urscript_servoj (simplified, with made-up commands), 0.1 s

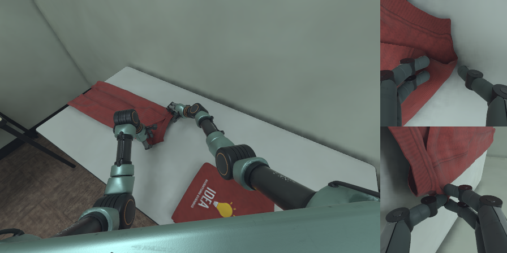R joints 38 -14 37 42 -35 -73, 720 46 50, 60 60 -53, 30 45 84, 0, tips 0 -4 141, 12 8 145, -12 7 144. L joints 17 -6 87 3 -96 8, 539 163 27, 13 -16 -98, -99 -11 -11, 38, tips 0 28 145, 12 -27 147, -12 -27 147. Torso joints 718. Base. Head -6 54. Camera 127 -7 710, 58 -6 -81, -10 -100 0
right: servoj([0.6646, -0.2462, 0.6427, 0.7314, -0.6141, -1.2696])
right: rq_move(255)
right: set_thumb([0.000, -0.004, 0.141])
right: set_index([0.012, 0.008, 0.145])
right: set_middle([-0.012, 0.007, 0.144])
left: servoj([0.2980, -0.1034, 1.5127, 0.0586, -1.6741, 0.1328])
left: rq_move(177)
left: set_thumb([0.000, 0.028, 0.145])
left: set_index([0.012, -0.027, 0.147])
left: set_middle([-0.012, -0.027, 0.147])
set_torso([0.718])
set_base([0.000, 0.000, 0.0000])
set_head([-0.0991, 0.9496])

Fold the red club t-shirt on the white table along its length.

right: set_thumb([0.000, 0.017, 0.128])
right: set_index([0.012, -0.010, 0.135])
right: set_middle([-0.012, -0.010, 0.135])
left: servoj([0.3004, -0.1029, 1.5061, 0.0586, -1.6699, 0.1328])
left: set_thumb([0.000, 0.029, 0.146])
left: set_index([0.012, -0.028, 0.146])
left: set_middle([-0.012, -0.028, 0.147])
set_base([0.000, 0.000, 0.0001])
